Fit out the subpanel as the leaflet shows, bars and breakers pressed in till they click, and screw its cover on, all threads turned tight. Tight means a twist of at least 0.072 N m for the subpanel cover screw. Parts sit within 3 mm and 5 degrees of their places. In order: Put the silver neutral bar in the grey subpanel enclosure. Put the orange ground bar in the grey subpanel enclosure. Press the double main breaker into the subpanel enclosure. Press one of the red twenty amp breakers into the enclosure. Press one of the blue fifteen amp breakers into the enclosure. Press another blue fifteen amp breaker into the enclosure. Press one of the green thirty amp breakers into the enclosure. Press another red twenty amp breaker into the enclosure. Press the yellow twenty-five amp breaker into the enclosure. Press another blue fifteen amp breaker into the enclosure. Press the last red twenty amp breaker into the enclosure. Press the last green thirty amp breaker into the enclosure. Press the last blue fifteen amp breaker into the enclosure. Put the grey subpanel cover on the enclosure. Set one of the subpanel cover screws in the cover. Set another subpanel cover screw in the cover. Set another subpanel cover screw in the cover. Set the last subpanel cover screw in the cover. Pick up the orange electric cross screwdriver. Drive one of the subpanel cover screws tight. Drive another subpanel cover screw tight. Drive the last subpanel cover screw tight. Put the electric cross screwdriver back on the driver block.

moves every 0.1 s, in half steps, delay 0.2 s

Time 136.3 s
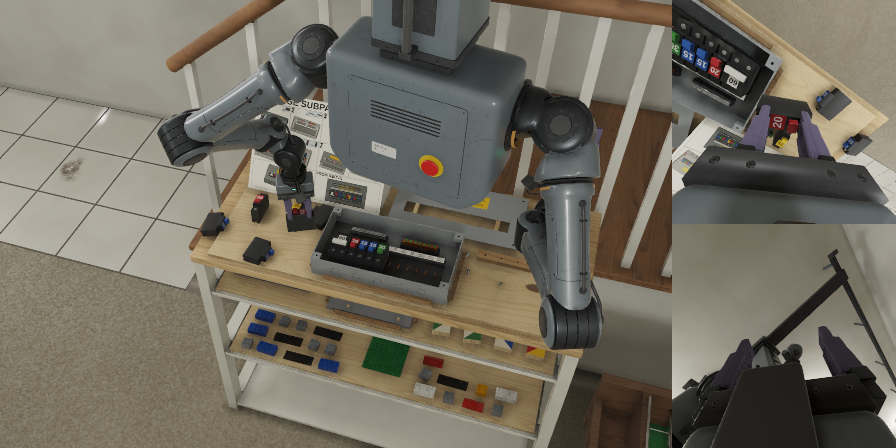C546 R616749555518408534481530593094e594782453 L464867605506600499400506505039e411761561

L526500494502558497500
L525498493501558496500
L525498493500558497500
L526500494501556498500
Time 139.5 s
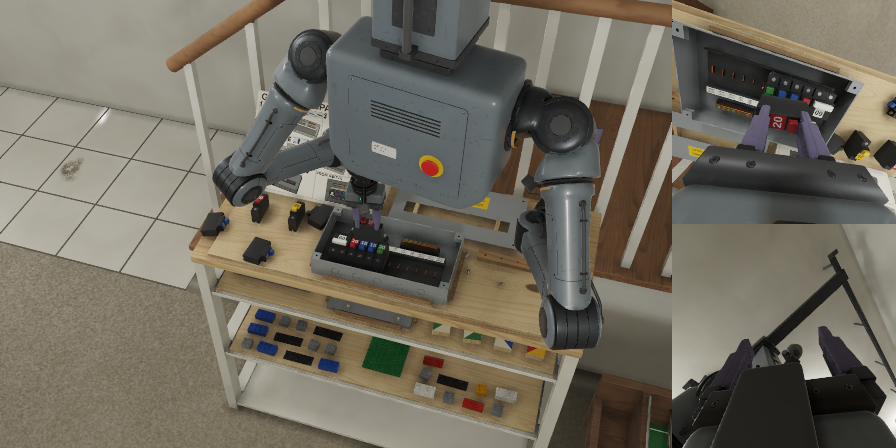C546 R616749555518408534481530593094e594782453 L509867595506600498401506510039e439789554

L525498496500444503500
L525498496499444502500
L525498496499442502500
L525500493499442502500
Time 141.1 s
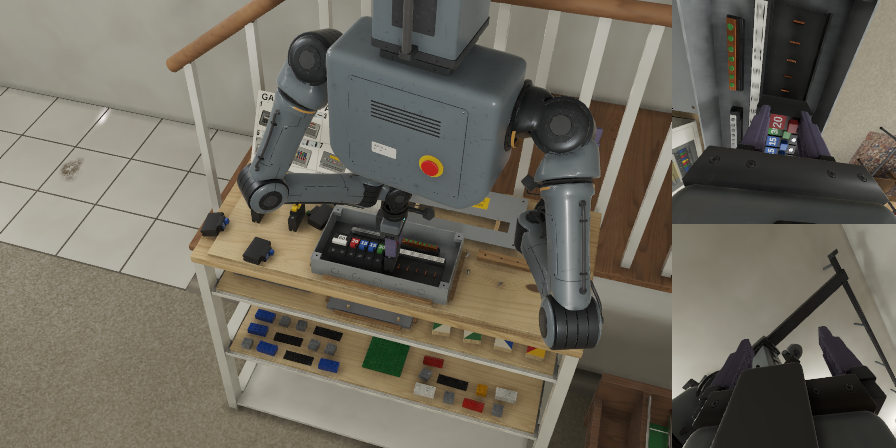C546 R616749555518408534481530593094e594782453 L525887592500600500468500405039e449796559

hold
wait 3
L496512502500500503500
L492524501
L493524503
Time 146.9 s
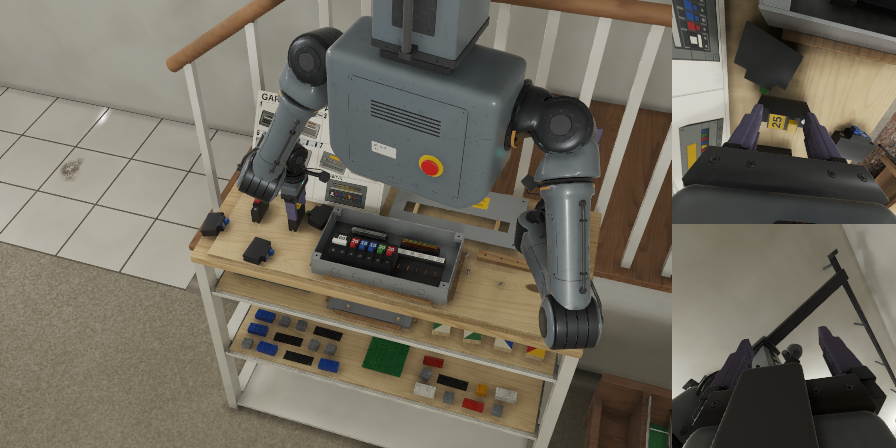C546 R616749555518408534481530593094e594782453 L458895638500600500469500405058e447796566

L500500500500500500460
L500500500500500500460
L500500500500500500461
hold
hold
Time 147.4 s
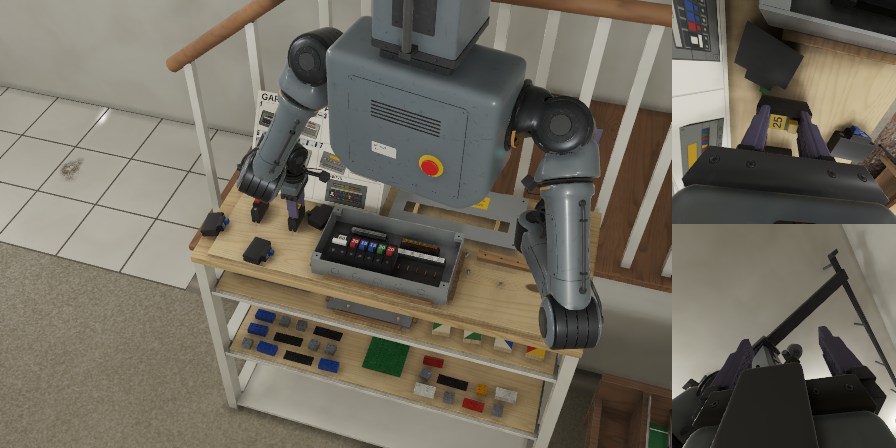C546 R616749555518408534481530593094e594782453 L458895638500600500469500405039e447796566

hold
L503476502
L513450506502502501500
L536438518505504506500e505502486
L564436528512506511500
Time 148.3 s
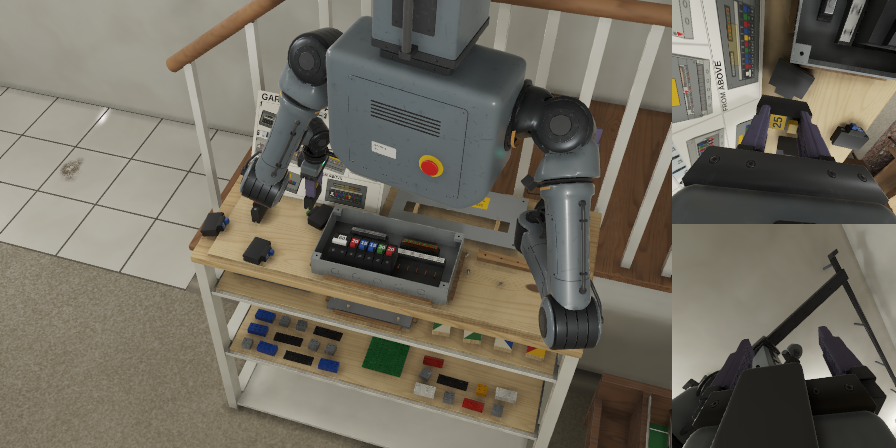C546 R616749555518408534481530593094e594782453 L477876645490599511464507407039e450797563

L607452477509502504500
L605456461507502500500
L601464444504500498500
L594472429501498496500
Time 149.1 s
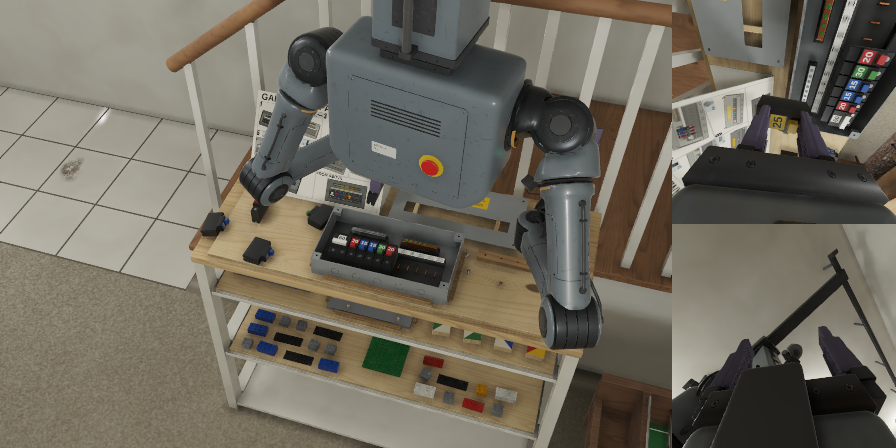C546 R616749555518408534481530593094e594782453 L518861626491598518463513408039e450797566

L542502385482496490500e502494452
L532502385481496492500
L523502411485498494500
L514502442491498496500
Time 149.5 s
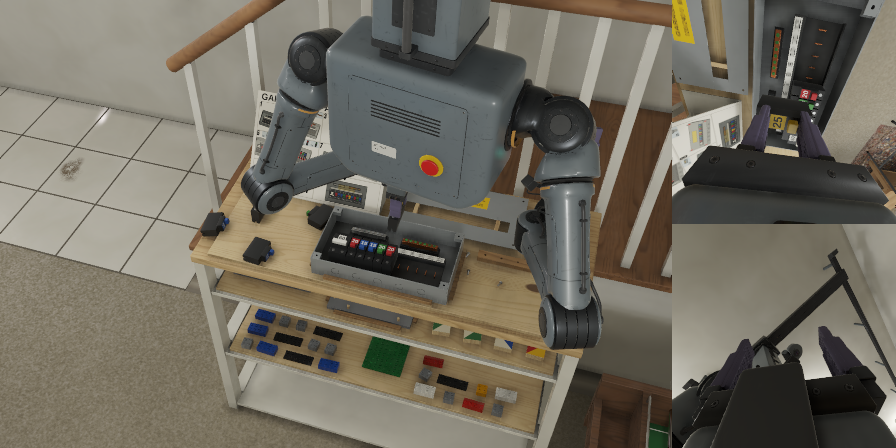C546 R616749555518408534481530593094e594782453 L530860597498600505468504405039e451796556

L508500471
L501500491498500499500
hold
hold
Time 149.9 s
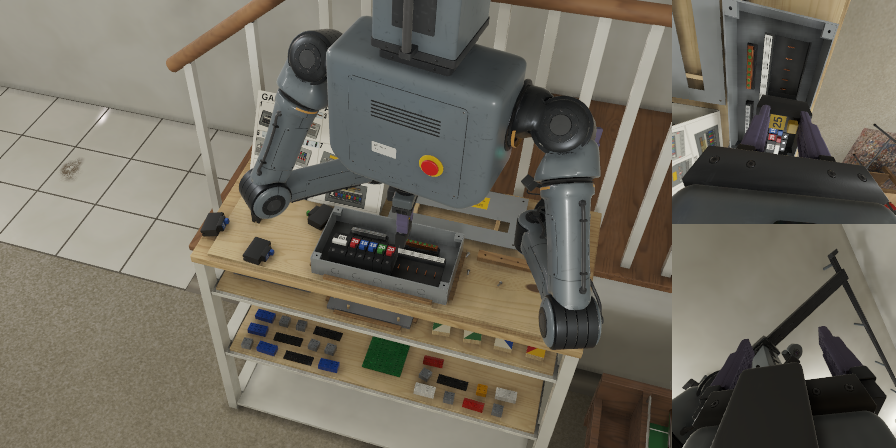C546 R616749555518408534481530593094e594782453 L532861589500600501468500405039e450795554

R500502500
R500510500e500510500 L500508503e500510500
R500526500e500528500 L500526500e500528500
R500540500e500540500 L500540500e500540500
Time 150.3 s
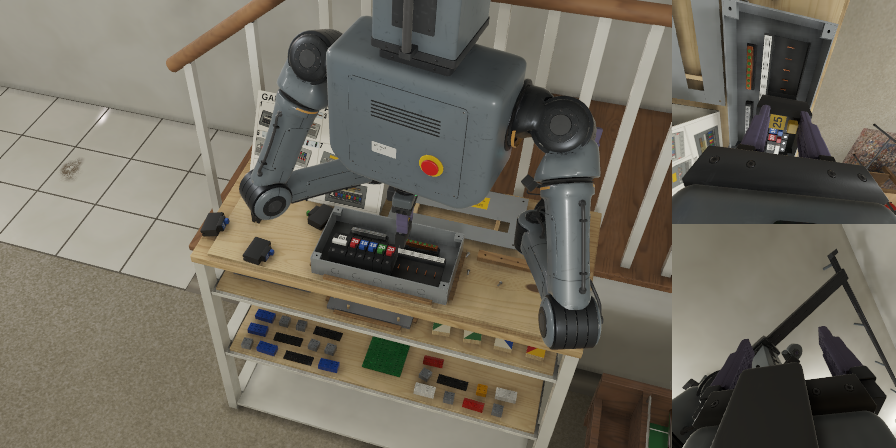C546 R616750555518408534481530593094e594782453 L532862590500600500468500405039e451796553

R500546500e497544500 L500546500e499542502
R500546500e497542500 L500546500e499542502
R500538500e503540500 L500538500e500540497
R500522500e507530497 L500522500e502532494
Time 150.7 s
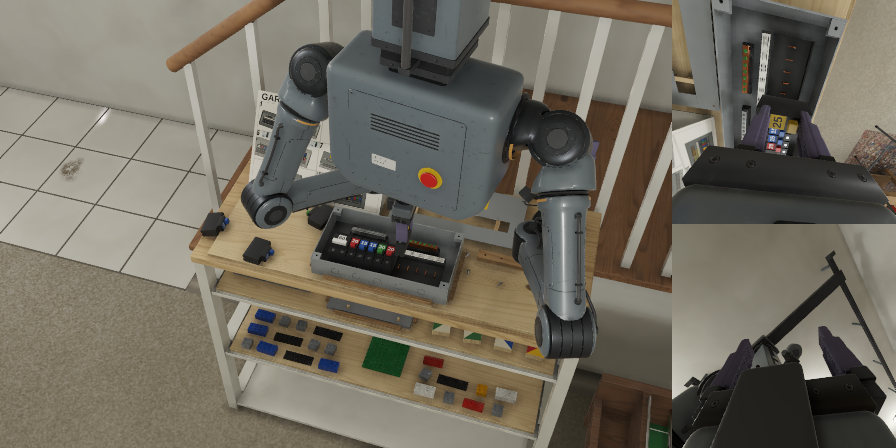C546 R616759555518408534481531593094e594789454 L532870589500600500468500405039e451803553

Le501514496
hold
hold
hold
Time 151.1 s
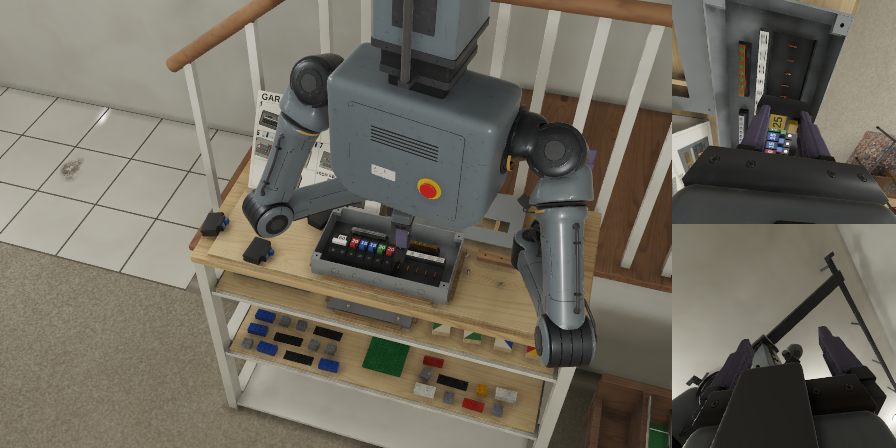C546 R616762555518408534481530593094e595796453 L532874589500600500468500405039e451809553

hold
L497524500
L496550502
L496556502
L497548500e497500515
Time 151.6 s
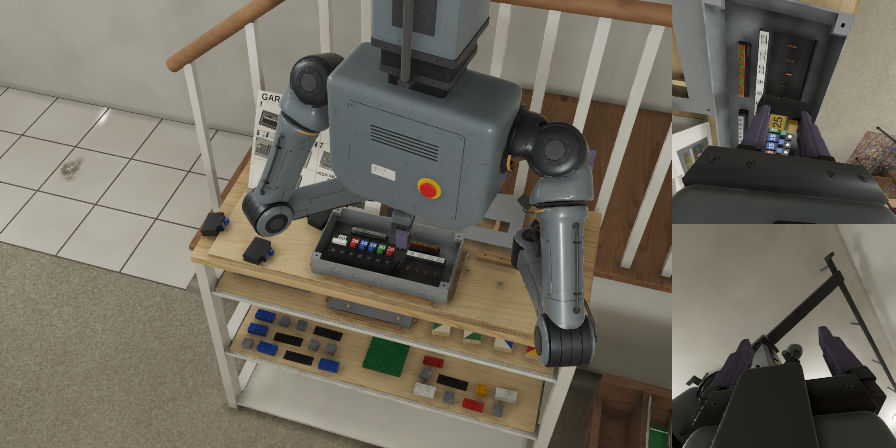C546 R616763555518408534481530593094e594796453 L531878590500600500468500405039e450809556

L496528499
hold
hold
hold
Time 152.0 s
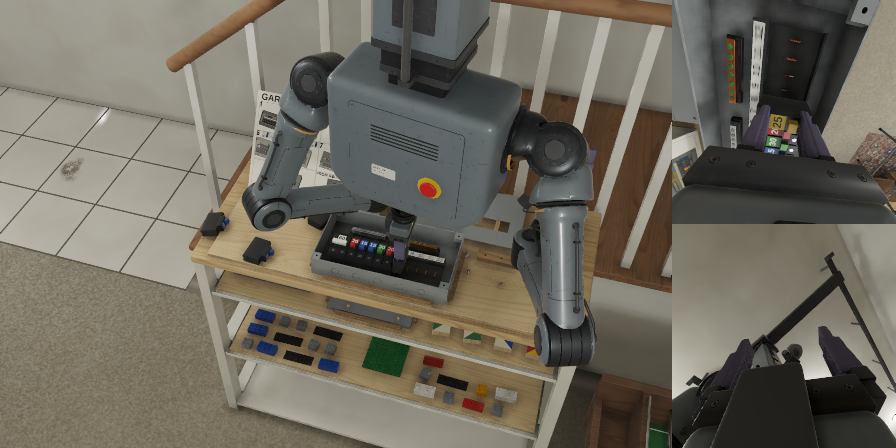C546 R616763555518408534481530593094e594795453 L531887590500600500468500405039e449809558

hold
hold
hold
L499512502
L497524500499500502500
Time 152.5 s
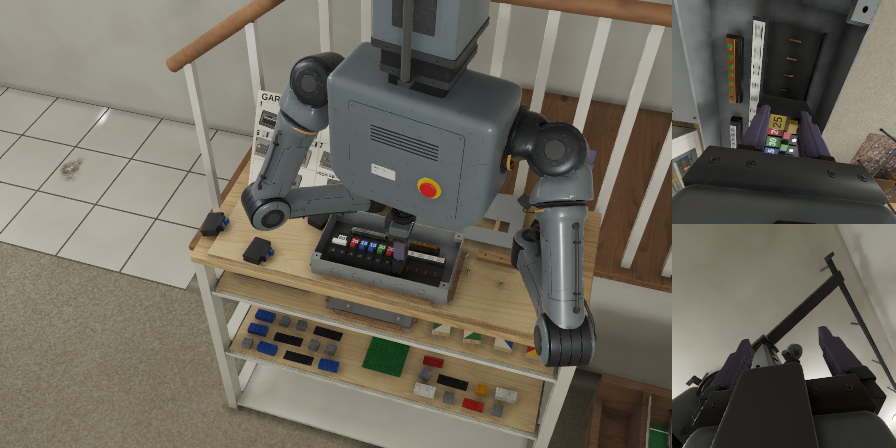C546 R616763555518408534481530593094e594795453 L531887590500600500468500405039e449809558

L497524500
L499520502
L500522500
L501522498
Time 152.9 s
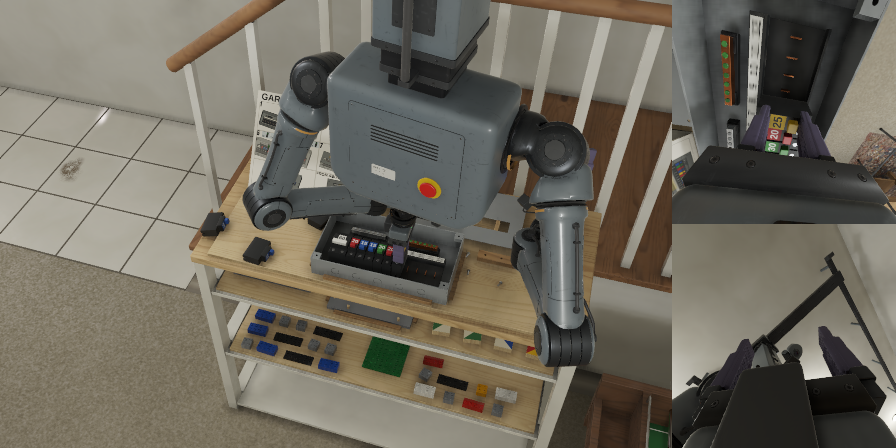C546 R616763555518408534481530593094e594795453 L530890590499600500468499405039e450810559

L501518498e503502500
Le501502498
hold
hold
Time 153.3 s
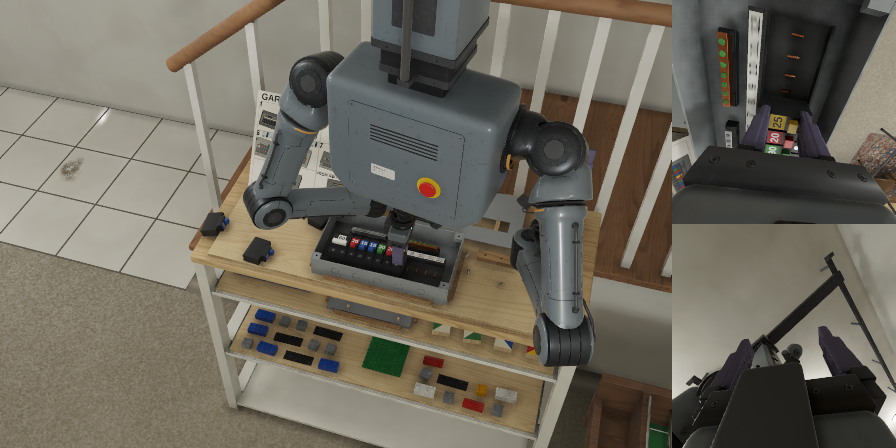C546 R616763555518408534481530593094e594795453 L530892590499600500468499405039e450810559

hold
L501516498
L500514500500500500513
hold
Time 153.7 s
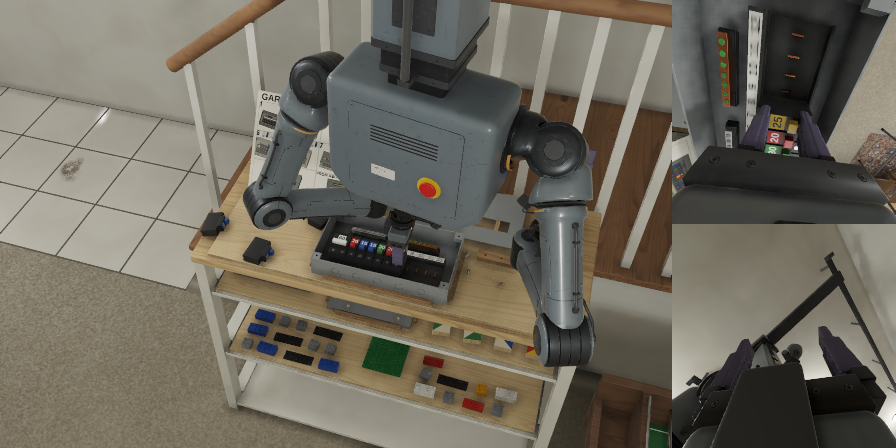C546 R616763555518408534481530593094e594796453 L530892590499600500468500405039e450810559

hold
hold
hold
hold
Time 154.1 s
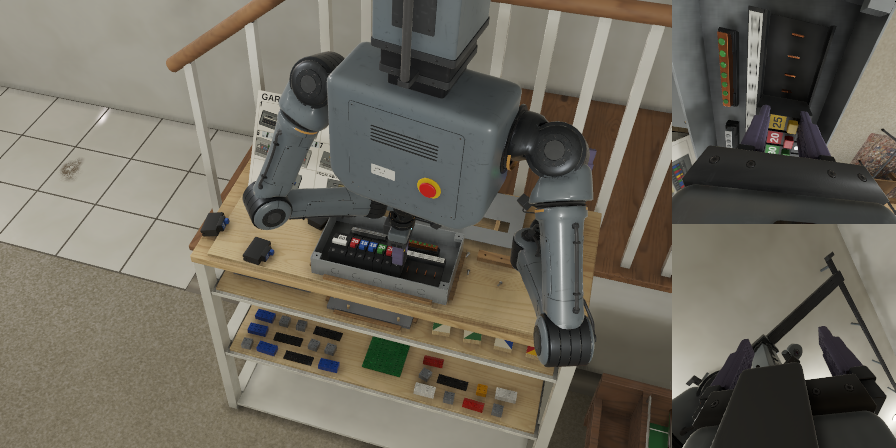C546 R616763555518408534481530593094e594796453 L530892590499600500468500405044e450810559

L500510497
L500490497
L500466497
L500450500
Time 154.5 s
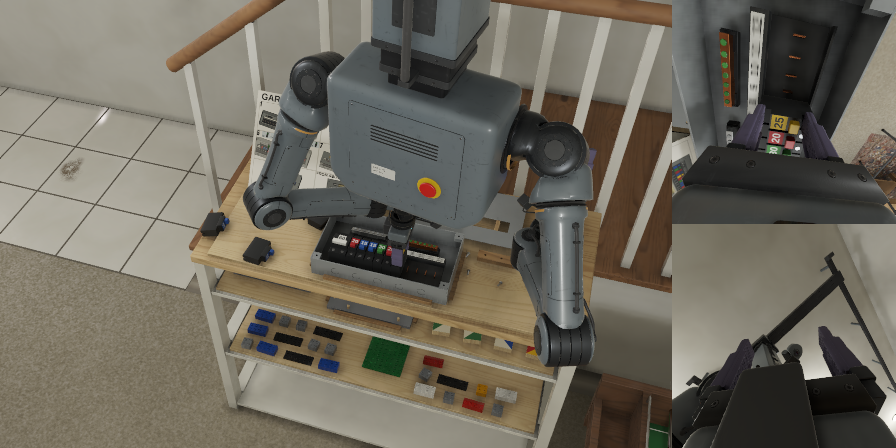C546 R616763555518408534481530593094e594796453 L530892590499600500468500405052e450810559

L499452502
L500472500
hold
hold
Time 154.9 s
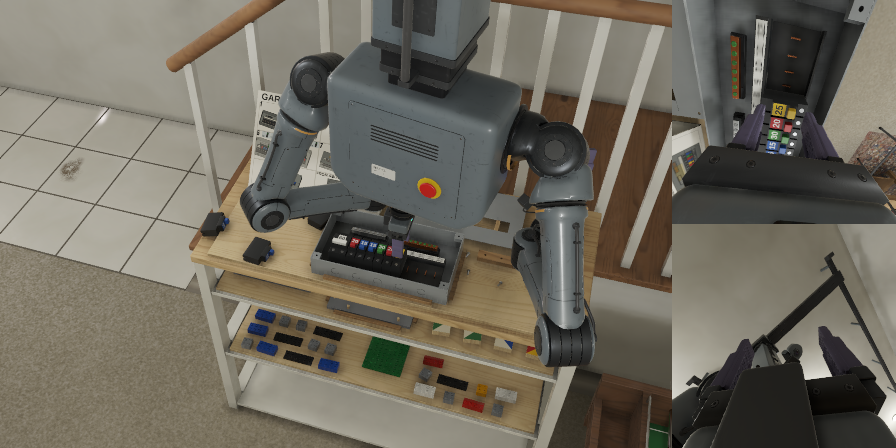C546 R616763555518408534481530593094e594795453 L530882590499600500468500405052e449809556

hold
B500500499
B498499490
L500500500 B496499475
L500500497 B494498459
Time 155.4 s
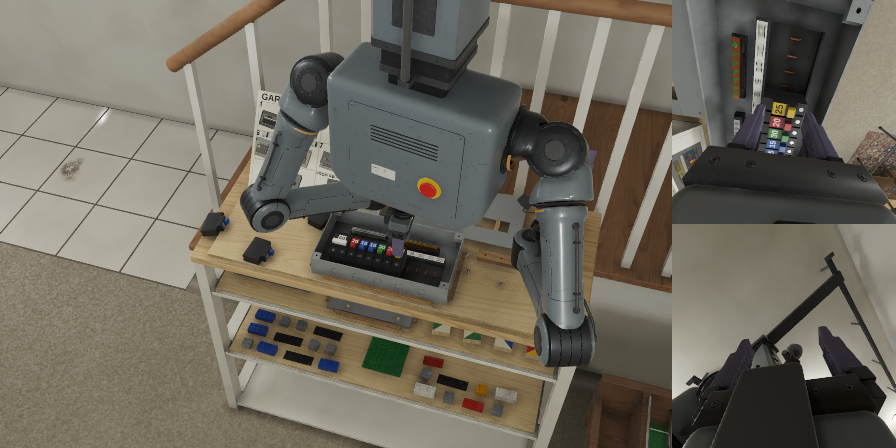C546 R617762554519408533482530594094e594795452 L531882590499600500467500406052e449809557

B493498446
B491497438
B491497435
B491497438
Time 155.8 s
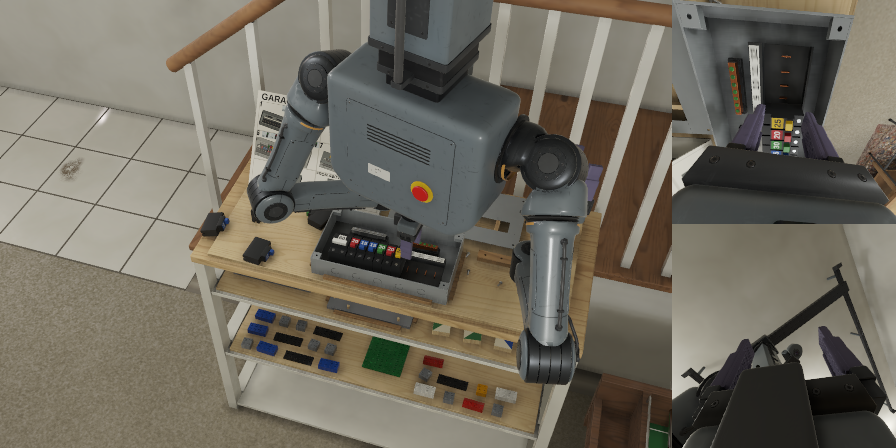C546 R618763538523408530497530595094e580795441 L539882587499600500453500412052e453809566

B492498446
B494498459
B497499475
B499500489
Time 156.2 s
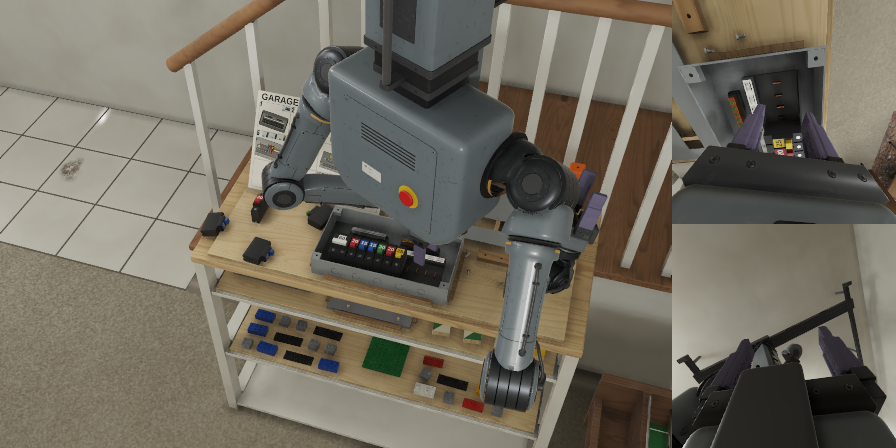C546 R617763521528408527512531594094e566795432 L546882581499600500440500420052e458809574

B499499488
B497497474
B495496456
B493495443
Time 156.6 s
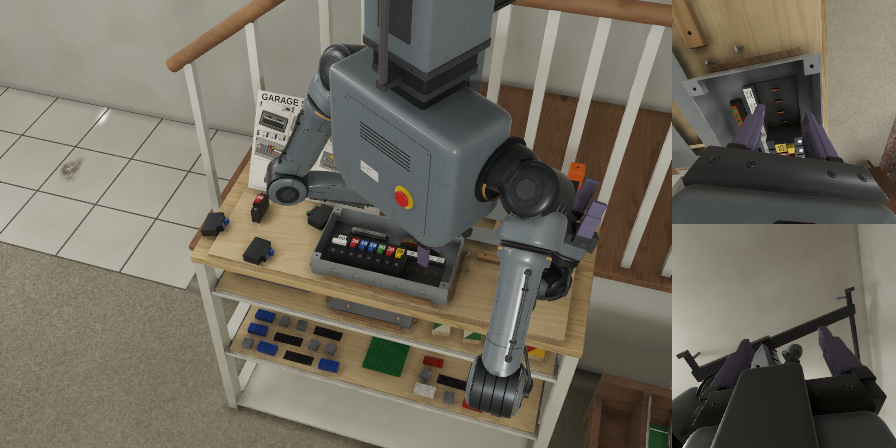C546 R617763514530408524518530594094e558795428 L550882579499600500435500424052e462809578

B492494437
B492494435
B493495439
B494496448
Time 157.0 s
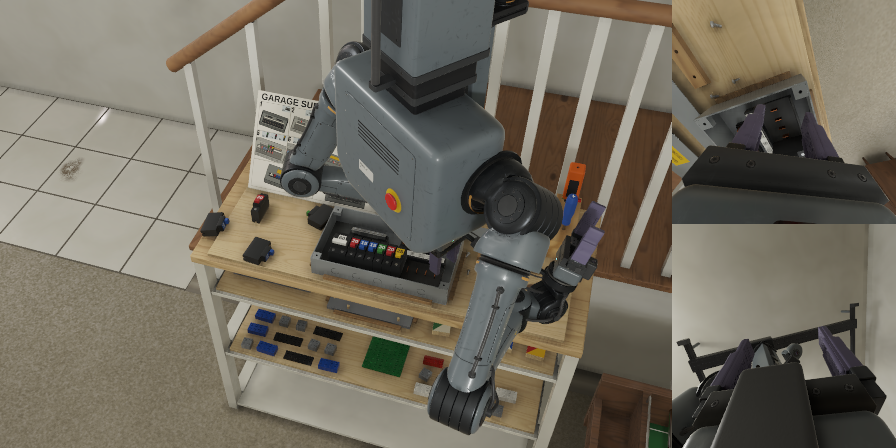C546 R612763494534408519535531588094e538795421 L559882570499600501422500438052e472809586

B495497461
B497498477
B499499489
B499498487
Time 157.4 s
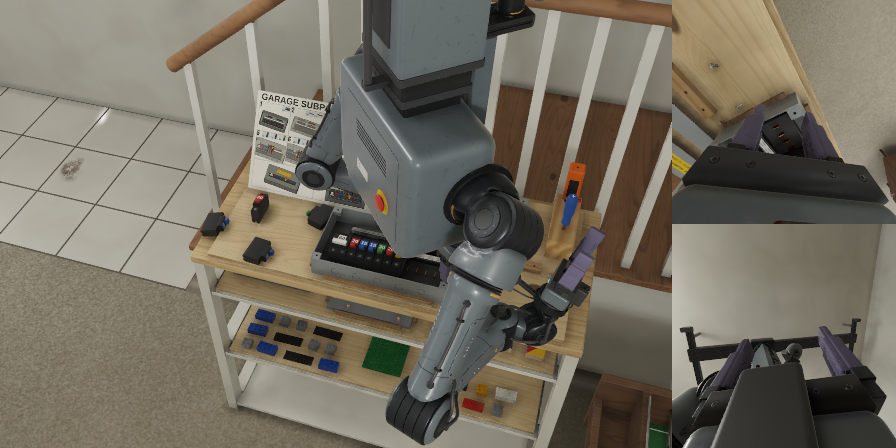C546 R607763482536408514546531583094e524795418 L563882564499600501415500448052e480809591

B498496472
B497494455
B496493442
B495492436
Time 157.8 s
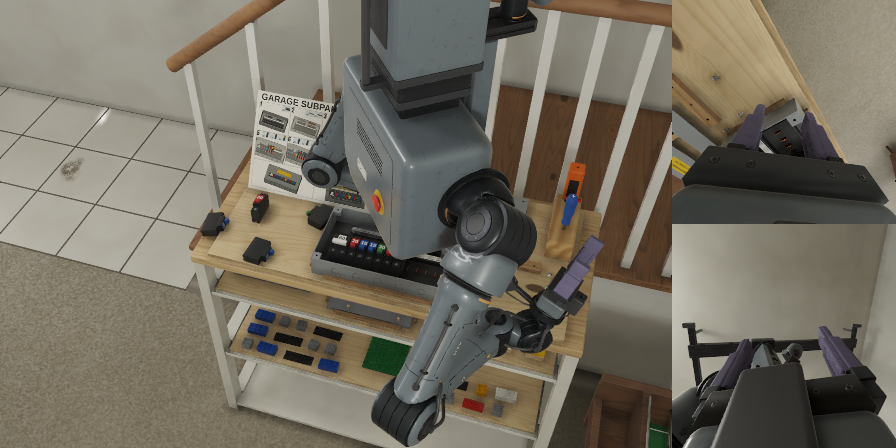C546 R604763474537408511553530579094e516795417 L567882559499600501411500455052e485809593

B494492436
B495492440
B496493449
B497495463
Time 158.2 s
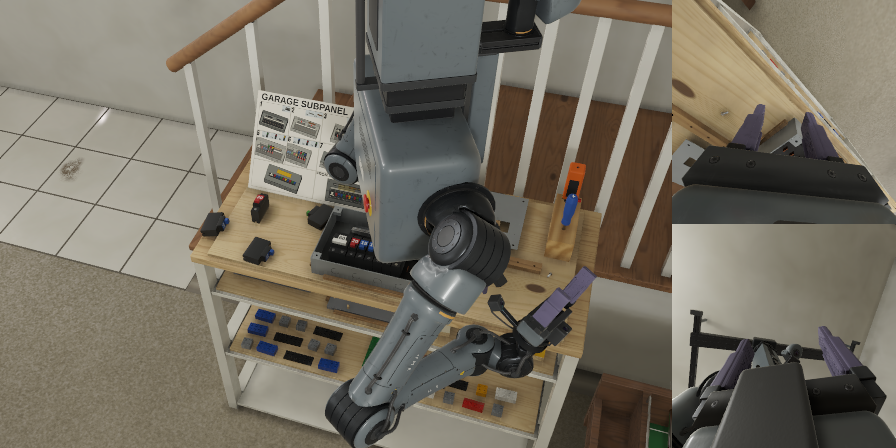C546 R592763456538408504567531568094e496795417 L573882547500600501404500473052e500809595

B498498481
B499499491
B500498485
B500496468
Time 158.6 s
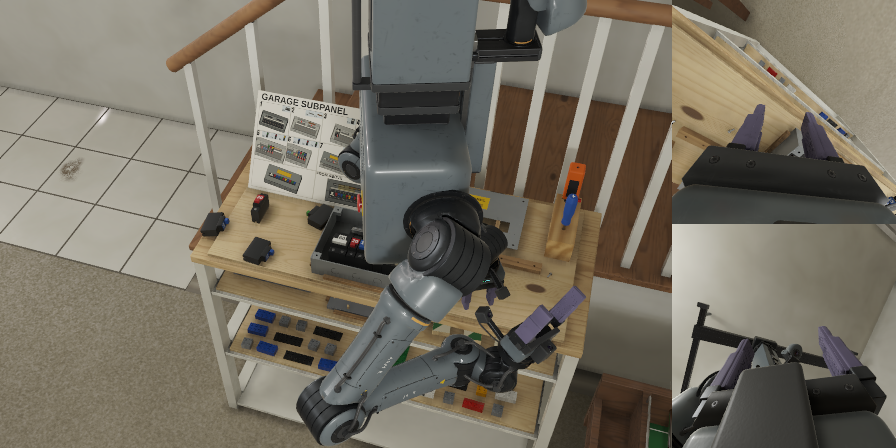C546 R587763450538408501572531562094e488795418 L575882542500600501402500481052e505809596

B499493452
B498491442
B498491436
B498491435
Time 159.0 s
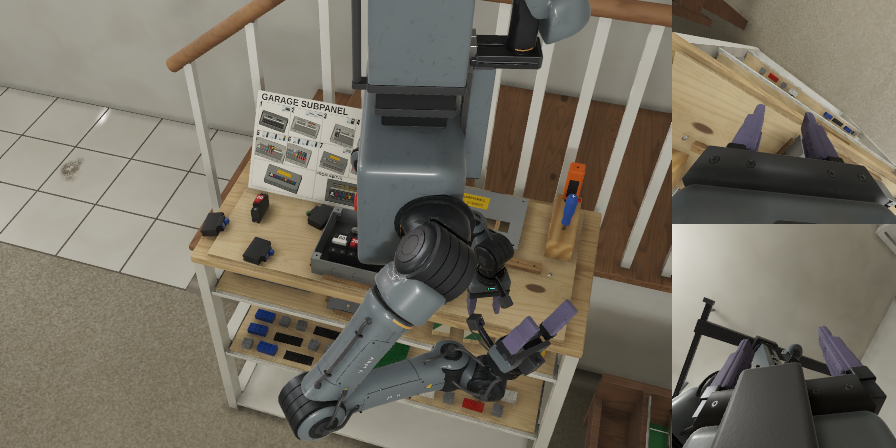C546 R578763439538408496580530552094e475795421 L578882532500600501400500494052e516809595

B498492440
B498493451
B498495464
B499497480
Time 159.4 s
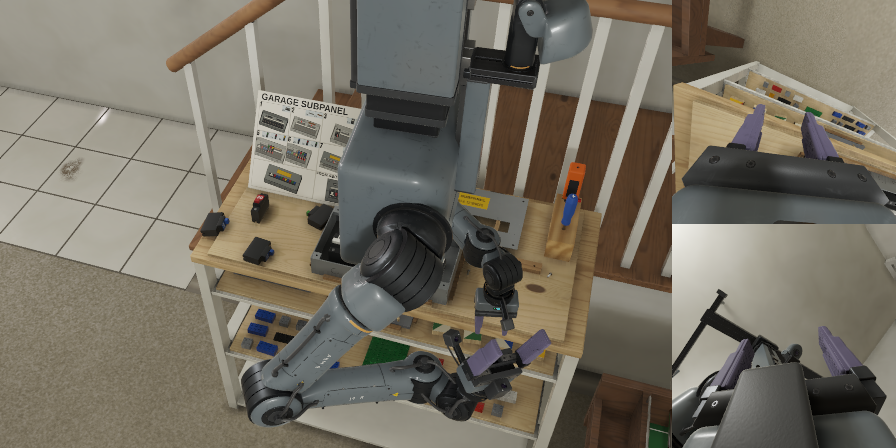C546 R563763427537408489588531537094e459795428 L581882519500600501401500512052e531809592

hold
hold
hold
hold
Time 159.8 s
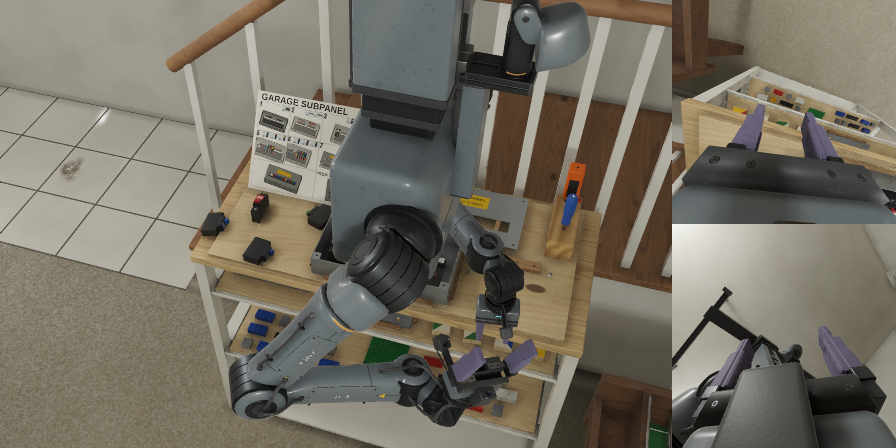C546 R560763425536408488589530534094e456795430 L581882516500600501401500516052e534809591

hold
L482500512500506503540
L460500526498516506540
L431500542498526510540
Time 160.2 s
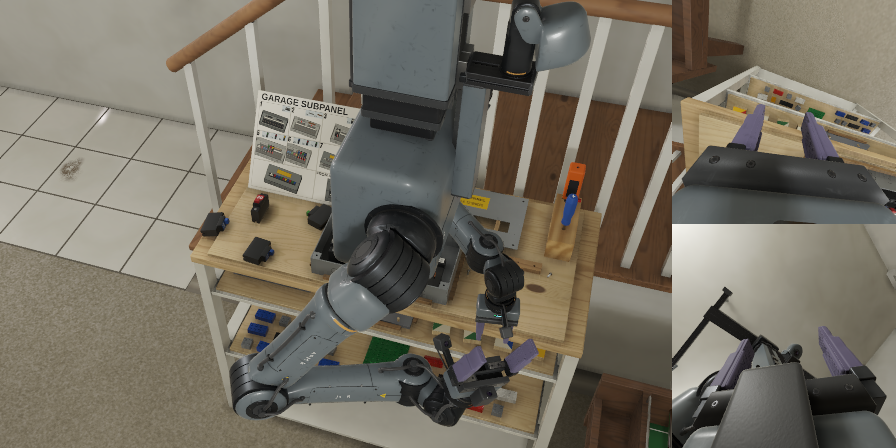C546 R560763425536408488589530534094e456795430 L579882517499600501402499518052e532808591

L412500553498534513540
L400500562499538516536
L398500565499538516500
L395500566499538516500
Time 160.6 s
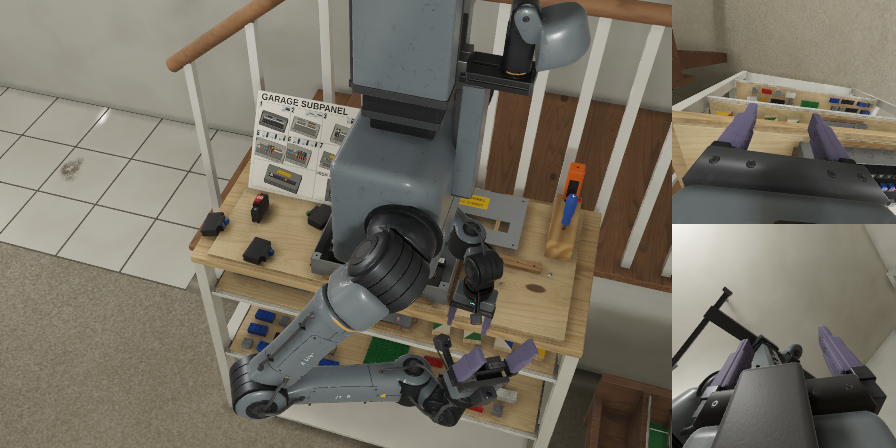C546 R560763425536408488589530534094e456795430 L561882528490599500409490541087e519799598

L397500567499540516500e481446555
L397500567499540516500e502448560
L397498567497540518500e520452563
L395498566497540518500e535456561
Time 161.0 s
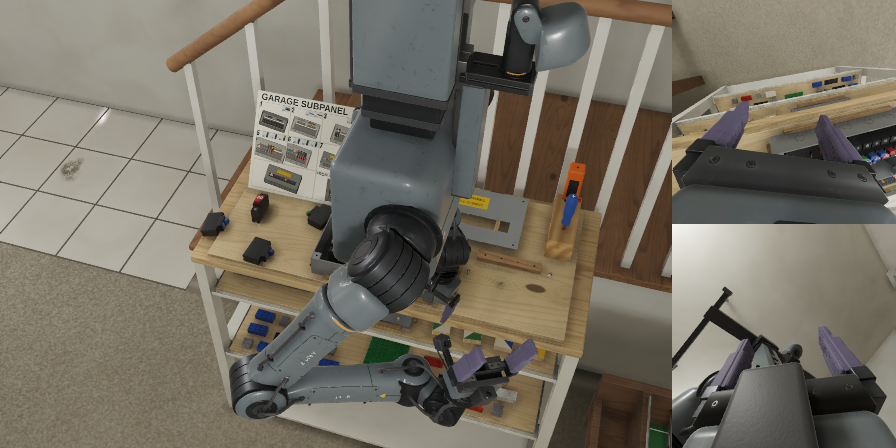C546 R560763425536408488589530534094e456796430 L541882541480598503425482563094e513790607

L397500567497538518500
L395500566497538518500
L395500566495538518500
L397498567491536520500e542472534
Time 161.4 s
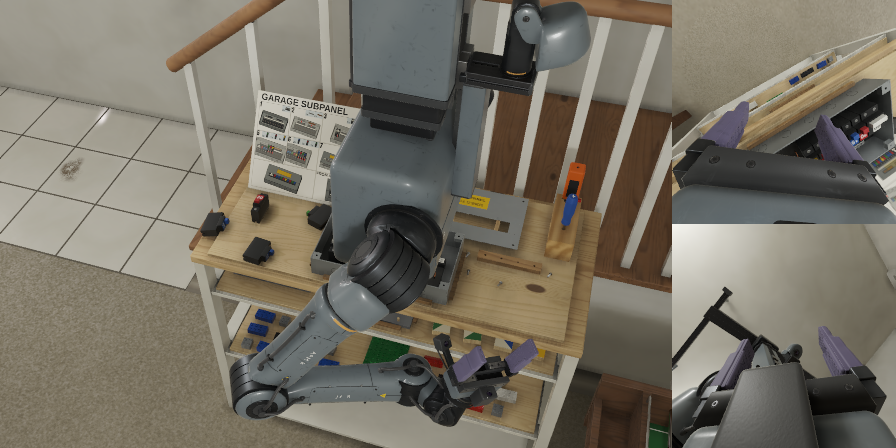C546 R560763425536408488589530534094e456795430 L514882557468594510454475585094e524778624

L395498566489532522500e546484525
L395498566490532525500e539492518
L398498565490532525500e520492509
L395496566488532524500
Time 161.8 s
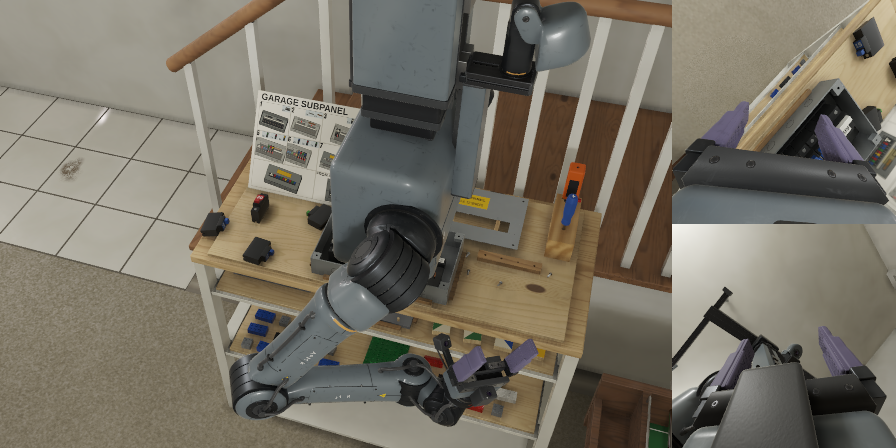C546 R560763425536408488589530534094e456796430 L491882572456589513482477596094e533774630

L395496566488532524500
L397496567488532524500
L398498565488532524500
L398502565488532524500
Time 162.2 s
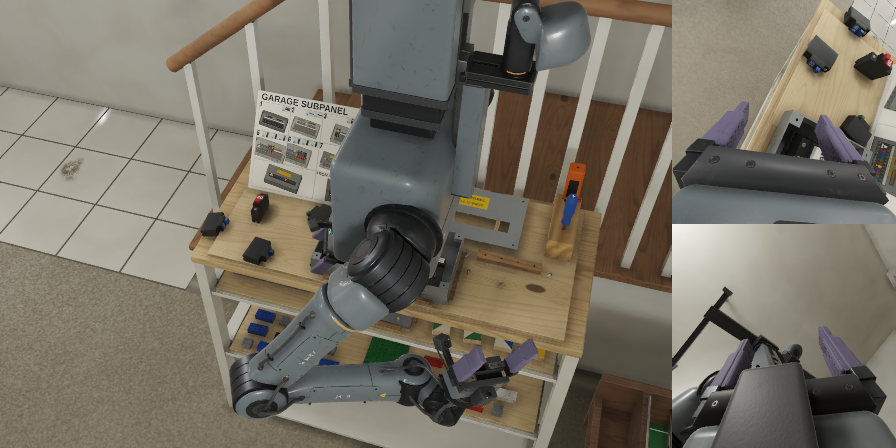C546 R560763425536408488589530534094e456795430 L468881587444581518510485598094e533773630

L402512563489532522500
L418536555492528519500
L438560540494520515500e473552454
L465562522496512509500
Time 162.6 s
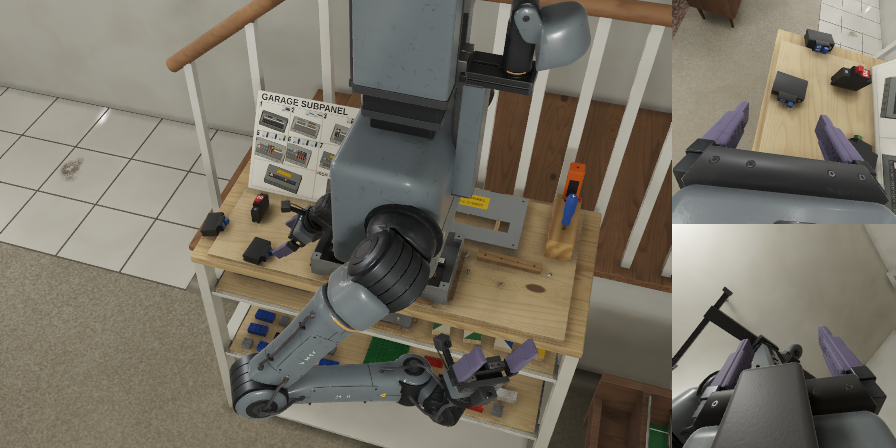C546 R560763425536408488589530534094e456795430 L449883599438574525533495594094e529776628

L484550508499506504500
L495526504
L500508500500500500500
hold
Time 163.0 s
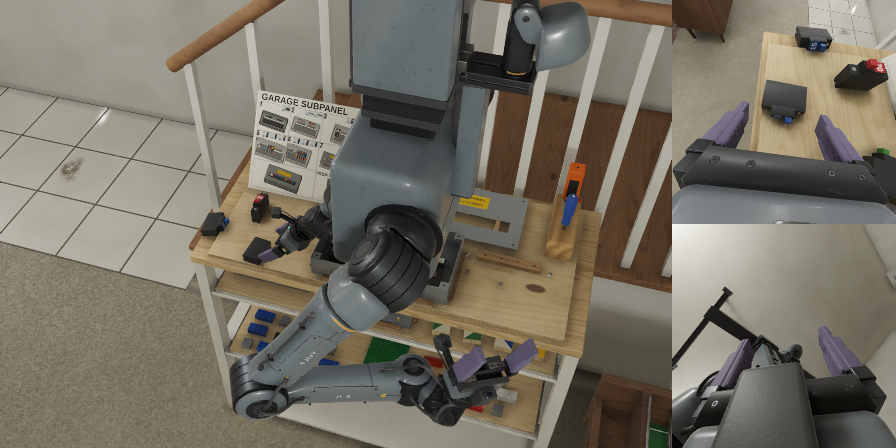C546 R560763425536408488589530534094e456795430 L441895604435571529540500591094e524786618

hold
hold
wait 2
L489514505
L479526509
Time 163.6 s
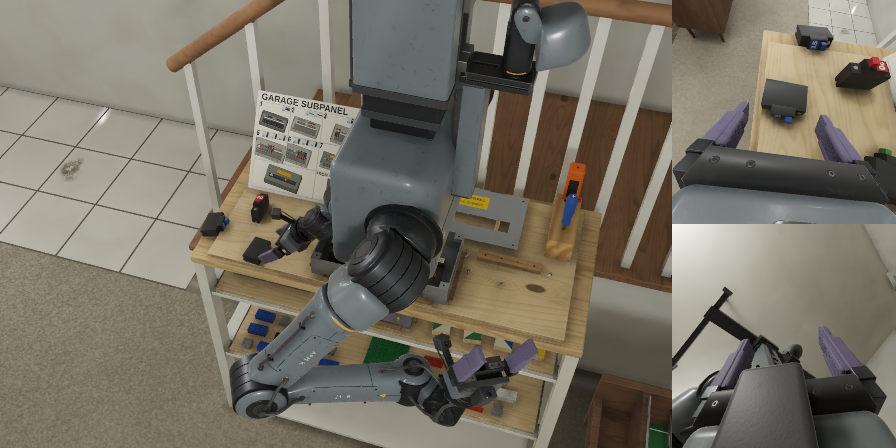C546 R560763425536408488589530534094e456795430 L441895604435571529540500591094e524786618

L470532511
L468534514
L472530512
L479524509
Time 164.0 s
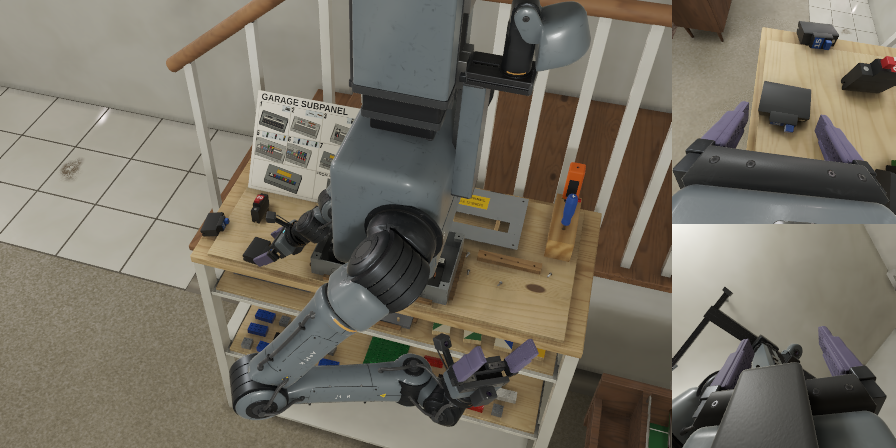C546 R560763425536408488589530534094e456795430 L435902606435571529540500592094e520790611

L491514506
hold
hold
hold
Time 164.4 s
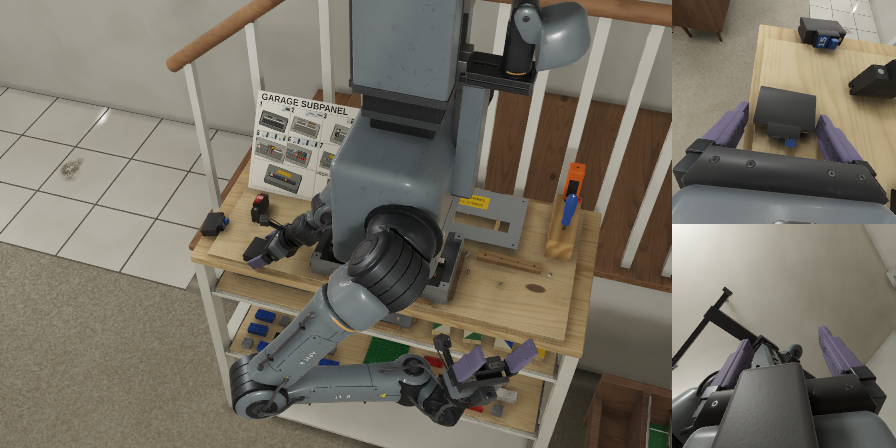C546 R560763425536408488589530534094e456795430 L433905608435571529540500592094e518793607

L498500499500500500460
L500500500500500500460
L500500500500500500460
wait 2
L500500500500500500460
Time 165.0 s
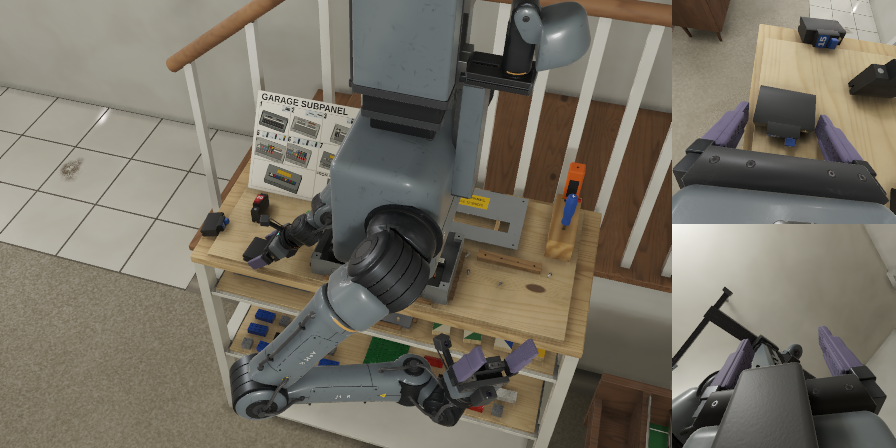C546 R560763425536408488589530534094e456795430 L433905608435571529540500592091e518793607

L500500500500500500490
L500500500500500500490
L500500500500500500490
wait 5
L500474500
L502444501497500500500
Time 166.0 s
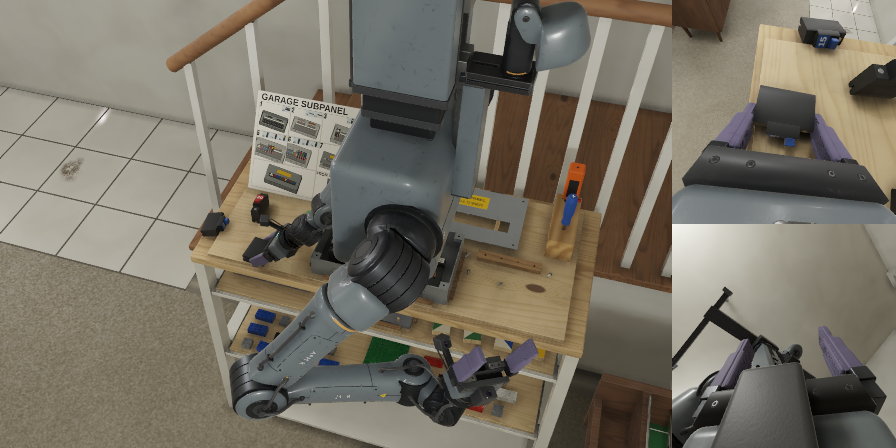C546 R560763425536408488589530534094e456795430 L433905608435571529540500592075e518793607

L505412503496504502500
L510394500493506503500e539442574
L518390495488512504500e552444568
L531398495479518505500
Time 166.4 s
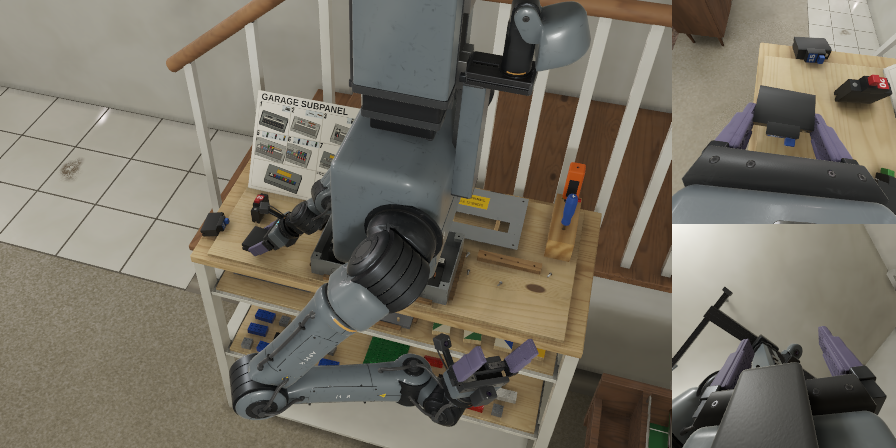C546 R560763425536408488589530534094e456796430 L434888607435571528543503590075e523782621

L546428491470526508500
L560460488462534512500
L568484484459540513500
L568496484458540512500
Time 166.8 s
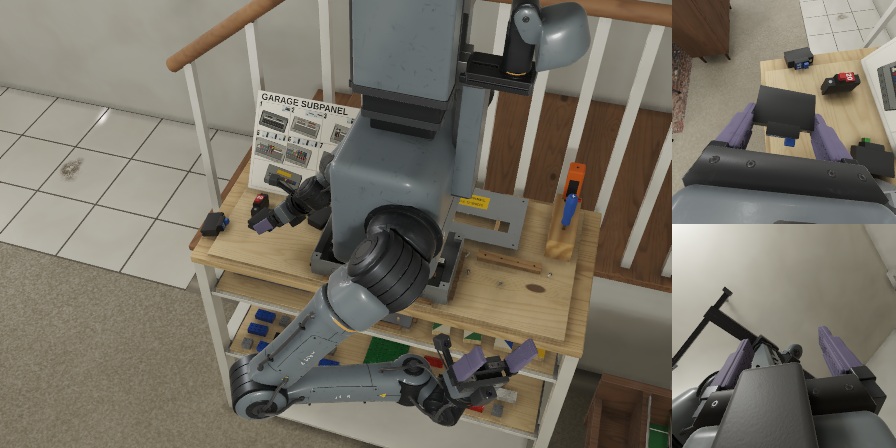C546 R560763425536408488589530534094e456796430 L442872606436573525556521580075e533774630

L566500486458538512500
L568500487458538512500
L568500487458538512500
L566500486458538512500
